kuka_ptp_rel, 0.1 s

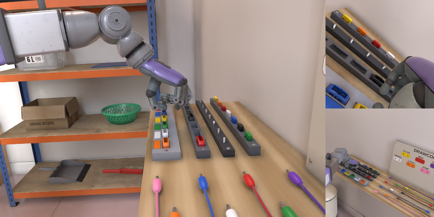R joints -31 94 71 -12 -59 21, 625 326 36, 0 0 -100, 97 23 0, 2, tips 18 32 103, 18 64 105, 7 36 85, -8 30 75, -18 31 67. Torso joints 501. Base. Camera 740 -242 212, -22 94 -28, 98 21 -5

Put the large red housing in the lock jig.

PTP_REL {A1 2.26, A2 -0.11, A3 1.7, A4 1.54, A5 0.47, A6 -2.61}
GRIP(3.0)
SET_ring({ring_x -0.1, ring_y 0.3, ring_z 1.2})
SET_little({little_x -0.4, little_y 0.7, little_z 1.6})
